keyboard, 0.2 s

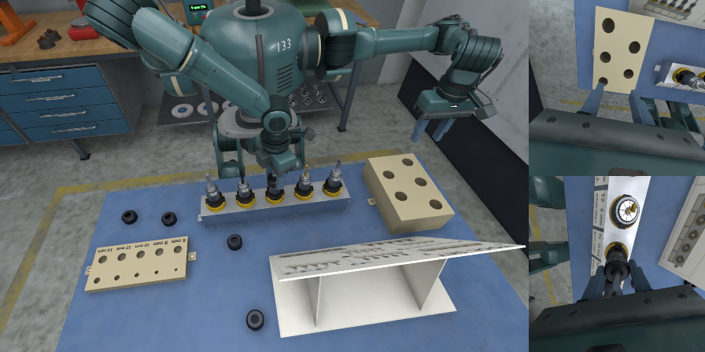R 13 538 441, -1 100 0, 50 0 -86, 41. L 398 453 502, 0 100 0, -100 0 -6, 46. Base. Camera 690, -2 77 64, 100 3 0

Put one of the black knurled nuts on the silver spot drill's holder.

R> z15
